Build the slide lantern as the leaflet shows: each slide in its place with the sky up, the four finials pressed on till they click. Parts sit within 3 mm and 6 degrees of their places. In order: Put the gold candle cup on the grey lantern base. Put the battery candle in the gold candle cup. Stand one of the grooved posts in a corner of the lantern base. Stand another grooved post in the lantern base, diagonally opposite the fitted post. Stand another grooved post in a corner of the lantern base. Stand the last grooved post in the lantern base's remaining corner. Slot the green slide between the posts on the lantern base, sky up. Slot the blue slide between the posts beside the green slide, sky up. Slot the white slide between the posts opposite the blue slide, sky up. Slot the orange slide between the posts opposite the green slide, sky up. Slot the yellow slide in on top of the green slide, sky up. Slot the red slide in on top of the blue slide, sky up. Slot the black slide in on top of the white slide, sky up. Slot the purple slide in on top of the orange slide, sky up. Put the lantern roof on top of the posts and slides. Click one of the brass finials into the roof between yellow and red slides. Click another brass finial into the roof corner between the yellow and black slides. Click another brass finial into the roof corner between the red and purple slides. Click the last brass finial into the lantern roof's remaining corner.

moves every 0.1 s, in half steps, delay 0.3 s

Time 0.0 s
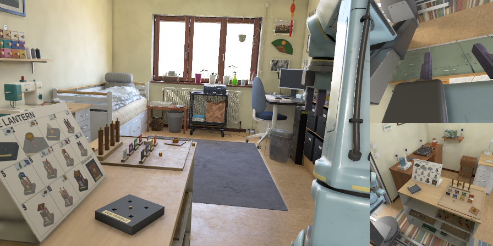C511 R583529428500600500510500600072e560465351

hold
B500498499
B500491495
B500483489
B500474484
B500465479
B501457474
B502452470
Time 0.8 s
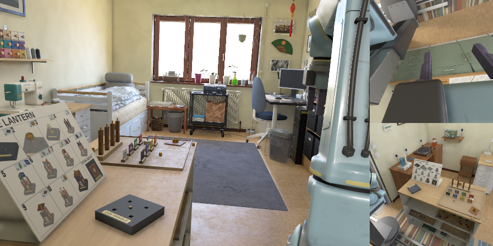C511 R586529434500600500513500599072e561465357

B503446467
B505441464
B507436461
B509434460
B512432459
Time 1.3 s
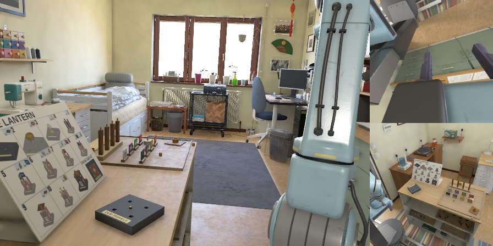C511 R601528459500600500524500597072e567465385

B514432459
B516433459
B518435459
B519438461
B519443464
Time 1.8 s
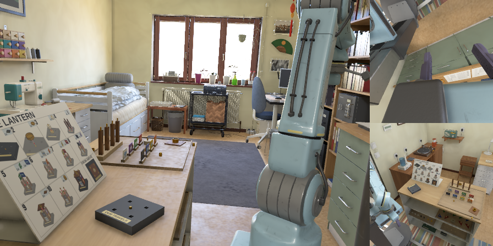C511 R620529490500600500539500592072e574465423

B519449467
B518454469
B516461474
B515469479
B512477484
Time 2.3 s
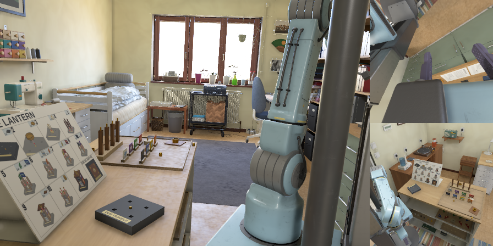C511 R633529514500600500550500586072e580465449

B508484489
B504491494
hold
hold
hold
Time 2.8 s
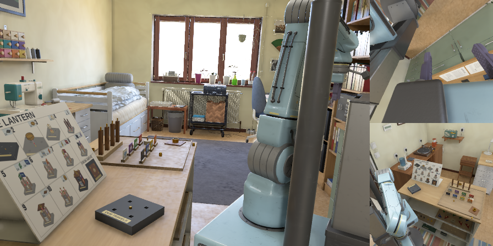C511 R641529525500600500556500583072e583465466

hold
hold
hold
R488492503499494498500
R472484505496486495500
R443486508495478493500
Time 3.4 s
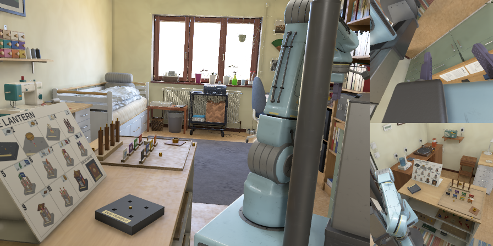C511 R641529525500600500556500583072e584465467

R421496512493472492500
R405506514492470490500
R397512517494472491500
R395516518496472491500
R397516517496472491500
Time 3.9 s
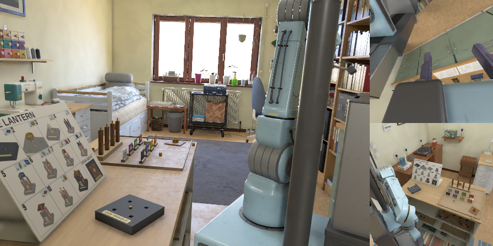C511 R627526527506600496540501592072e577464464

R398516519496470491500
R396518520496470489500
R396518520496472489500
R396518520498472490500
R398518519498472490500
